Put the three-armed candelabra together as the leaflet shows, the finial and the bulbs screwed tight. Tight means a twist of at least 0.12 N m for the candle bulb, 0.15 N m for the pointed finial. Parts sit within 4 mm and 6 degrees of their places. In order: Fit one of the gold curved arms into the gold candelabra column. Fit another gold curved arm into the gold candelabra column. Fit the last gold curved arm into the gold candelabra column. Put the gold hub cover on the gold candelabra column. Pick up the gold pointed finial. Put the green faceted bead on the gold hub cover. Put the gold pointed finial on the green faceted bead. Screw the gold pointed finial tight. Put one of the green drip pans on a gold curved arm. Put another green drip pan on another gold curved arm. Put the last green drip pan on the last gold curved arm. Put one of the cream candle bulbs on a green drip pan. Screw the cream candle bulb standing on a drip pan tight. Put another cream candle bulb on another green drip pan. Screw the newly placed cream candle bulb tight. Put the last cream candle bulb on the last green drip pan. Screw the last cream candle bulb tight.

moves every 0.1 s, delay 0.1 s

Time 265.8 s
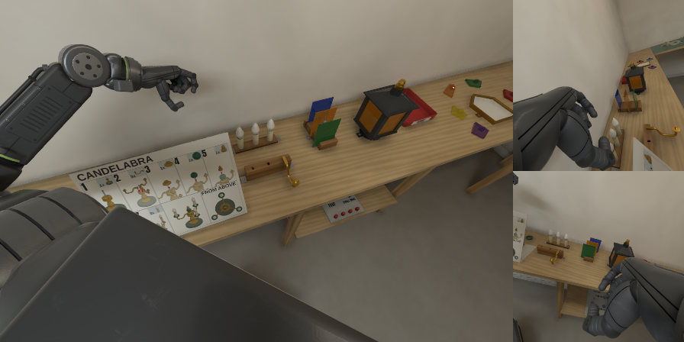C557 R628581277458591496491500600013t514521591i514558592m506536562r492534556l482532551e624545187 L462585358546589497444526422020t513483590i514438591m505464563r492466555l482467550e389574282 E526557

hold
hold
hold
hold
hold
hold
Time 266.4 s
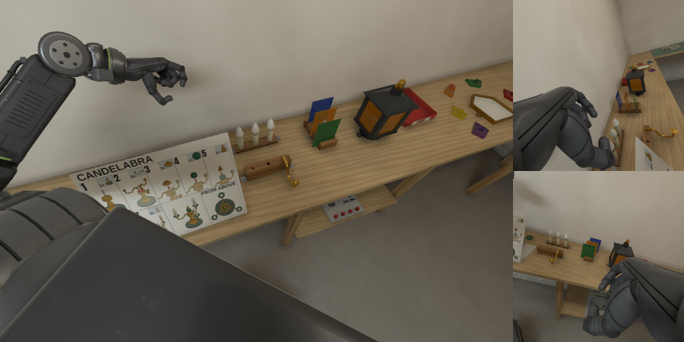C557 R628581277458591496491500600013t514521591i514558592m506536562r492534556l482532551e624545187 L457581358548588495444526421020t513483590i514438591m505464563r492466555l482467550e389575281 E526557

B501500505
B503499514
B505498526
B507498538
B509497548
B511497557
